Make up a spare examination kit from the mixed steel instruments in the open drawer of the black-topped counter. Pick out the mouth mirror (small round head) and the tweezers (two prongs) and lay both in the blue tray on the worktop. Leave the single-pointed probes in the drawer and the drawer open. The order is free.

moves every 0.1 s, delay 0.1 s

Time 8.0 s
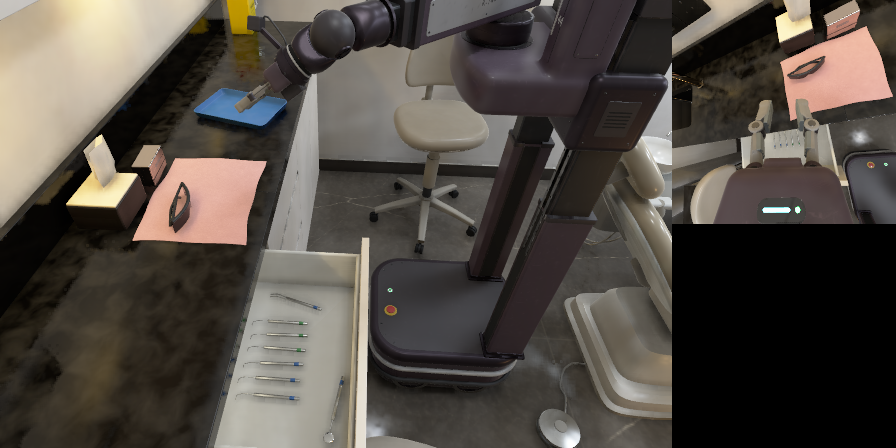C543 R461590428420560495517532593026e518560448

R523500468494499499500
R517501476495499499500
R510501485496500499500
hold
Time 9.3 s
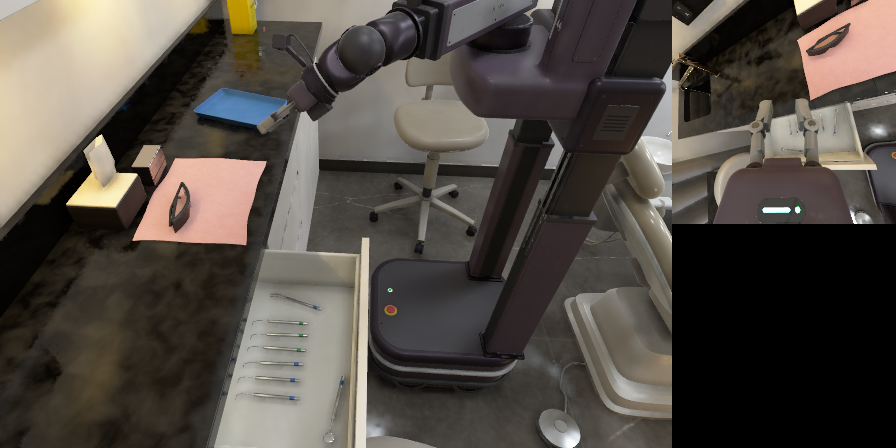C543 R471592415421560489518540590026e527562438

R499518500e500518500
R499521500e499520500
R500524500e499522500
R500526500e499522500
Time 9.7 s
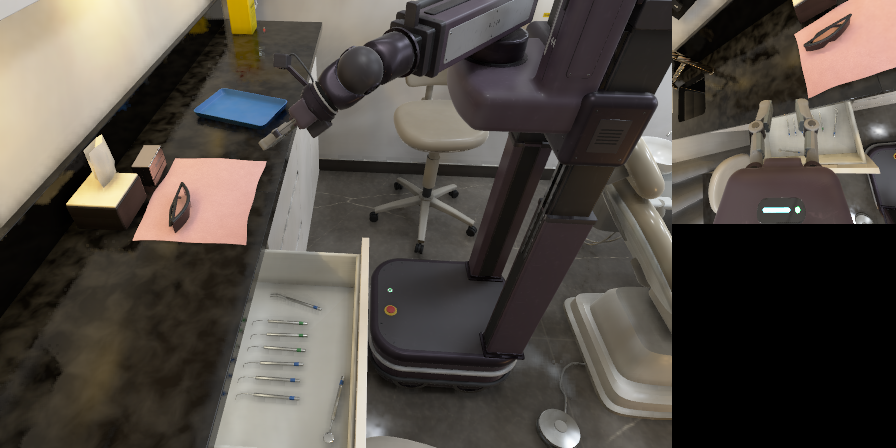C543 R471601415421560489518540590026e527570438

R500527500e498522500
R500528500e498522500
R500526500e499522500
R500525500e500522500
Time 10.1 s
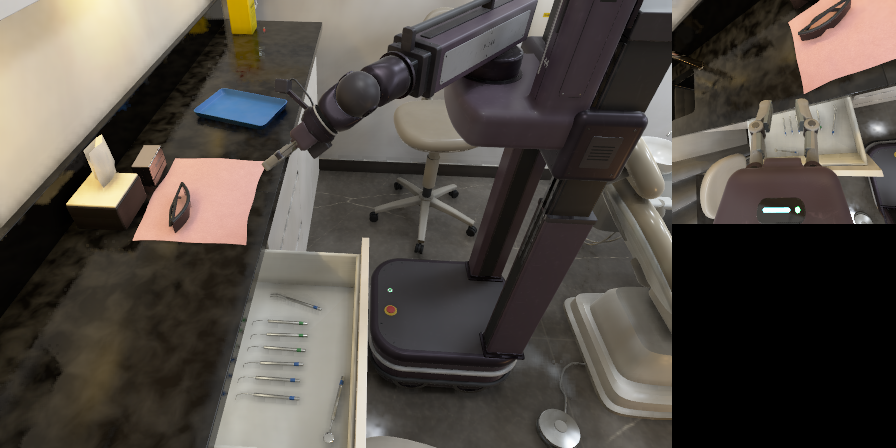C543 R471612415422562489519539590026e526580438

R500525500e500522500
R500526500e499522500
R500526500e499522500
R500526500e499522500
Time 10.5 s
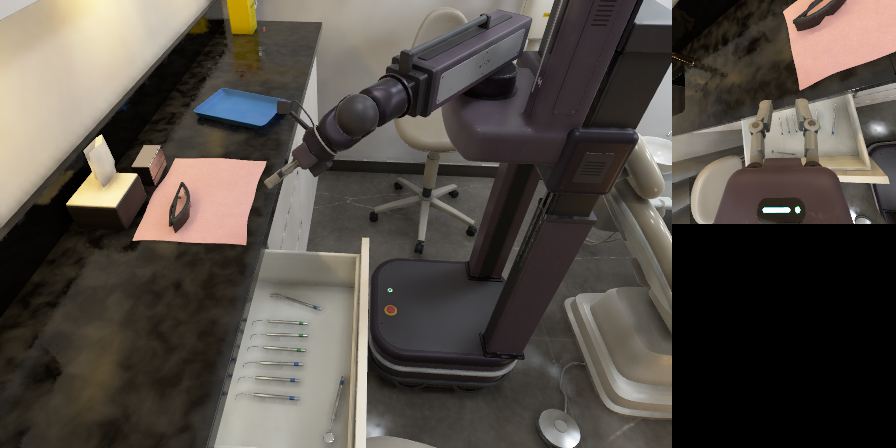C543 R471622415422562489518539590026e526590438

R500526500e499522500
R500526500e499522500
R499526500e499522500
R499525500e500522500
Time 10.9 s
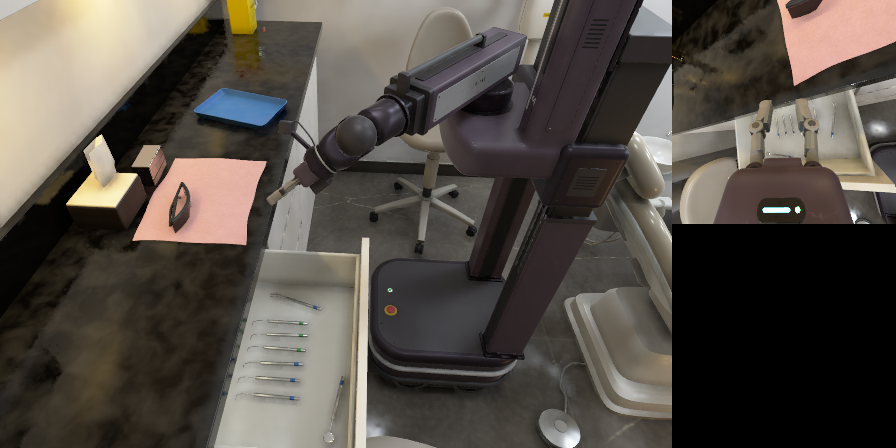C543 R471632415422562489519539590026e526600438

R500525500e500522500
R501526500e500522500
R500526500e500522500
R500526500e499522500
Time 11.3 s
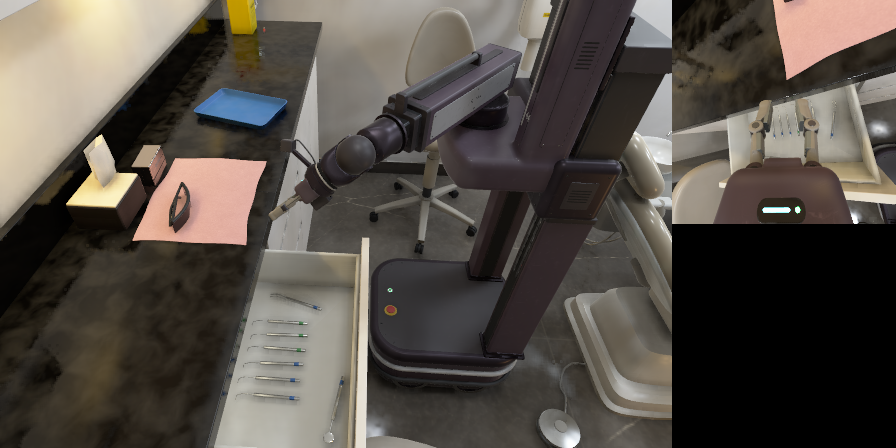C543 R471642415422562489519539590026e526610438

R500525500e500522500
R500525500e500522500
R500525500e499522500
R500525500e499522500
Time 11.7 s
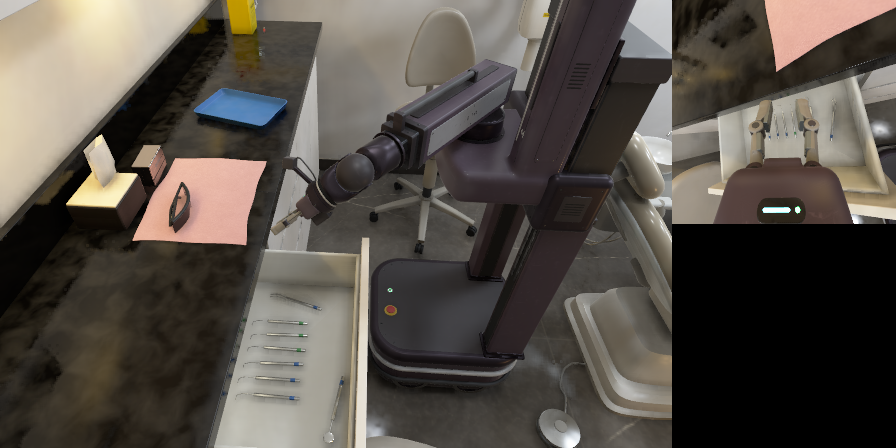C543 R471652414422562489518539590026e526620438

R500527500e499522500
R500526500e499522500
R499525500e499522500
R500525500e499522500
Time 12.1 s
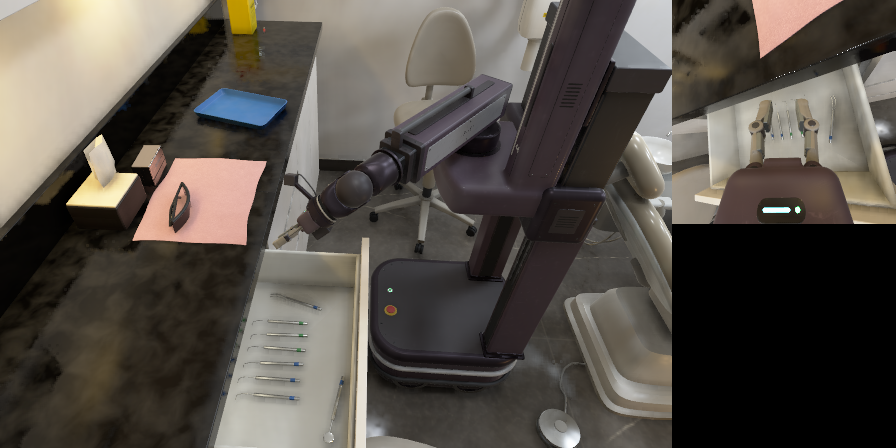C543 R471662414422562489518539590026e526630438

R500526500e499522500
R500525500e500522500
R500526500e499522500
R500525500e500522500
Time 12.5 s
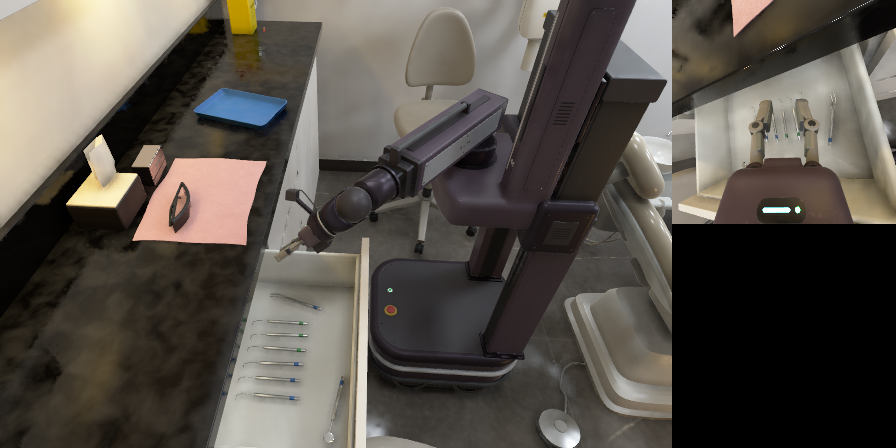C543 R471672414422562489518539590026e526640438

R500525500e499522500
R500525500e499522500
R500524500e500522501
R500522500e500522501
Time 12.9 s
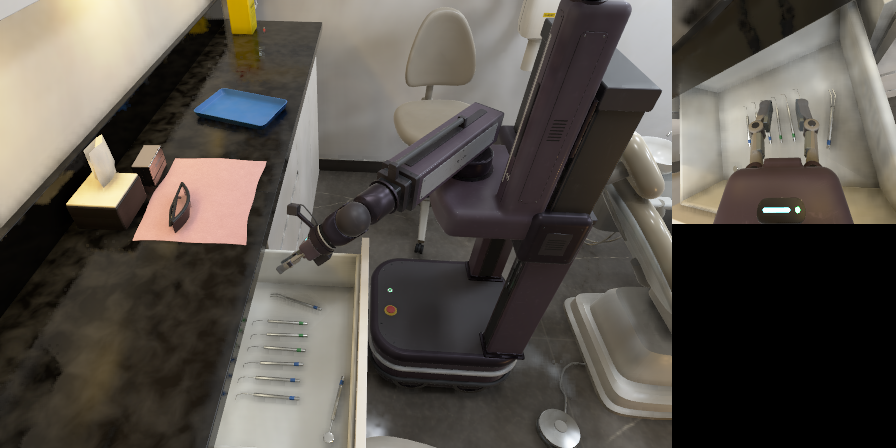C543 R471682414422561489518539590026e526650438

R500519500e501521501
R500514500e501515501
R500509500e500509501
R500506500e500505501
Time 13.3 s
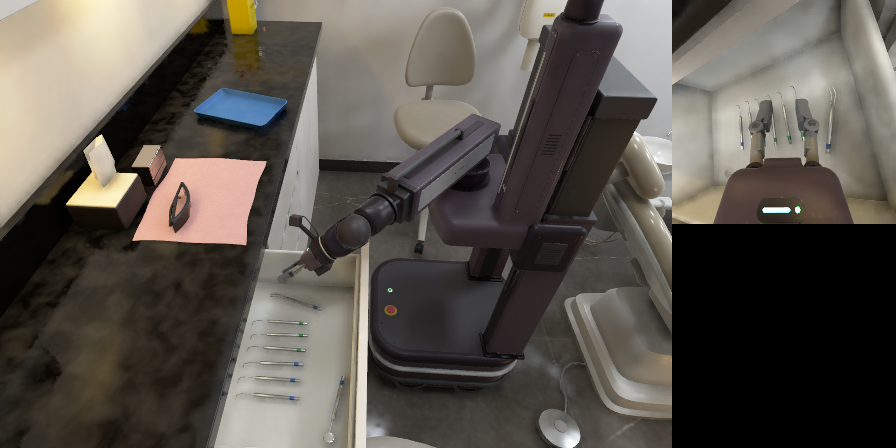C543 R471689414421560489518540590026e527659438

hold
hold
hold
R499501500
R499507500e500507501
